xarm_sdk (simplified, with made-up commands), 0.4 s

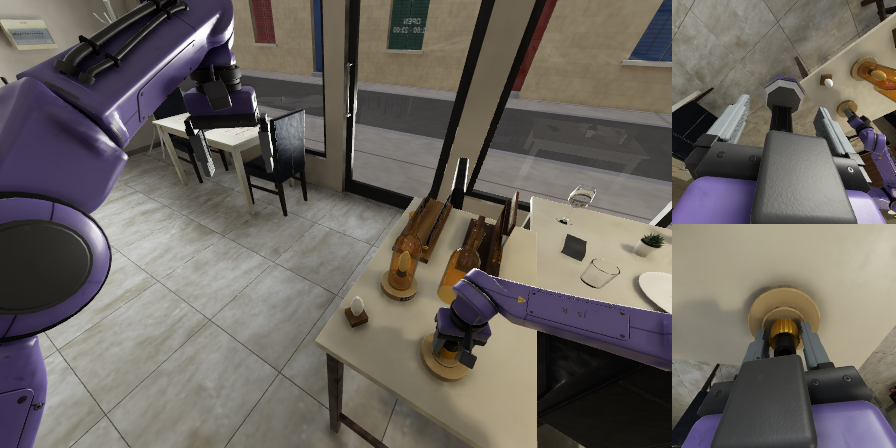R 374 -323 55, 0 0 -100, -34 -94 0, 47. L 578 90 456, 0 0 -100, 0 -100 0, 94. Base. Camera 135 -14 656, 77 -12 -62, -16 -99 0
right.set_servo_cartesian([374.3, -323.0, 54.7, 179.8, -0.2, -20.1])
right.set_gripper_position(426)
left.set_servo_cartesian([578.4, 90.5, 455.6, -180.0, -0.1, -0.1])
left.set_gripper_position(850)
base.move(0.0, 0.0, 0.0)

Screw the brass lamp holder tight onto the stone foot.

right.set_servo_cartesian([374.2, -323.0, 54.3, 179.8, -0.2, -26.2])
right.set_gripper_position(4)
left.set_servo_cartesian([578.4, 90.5, 455.5, -180.0, -0.1, -0.1])
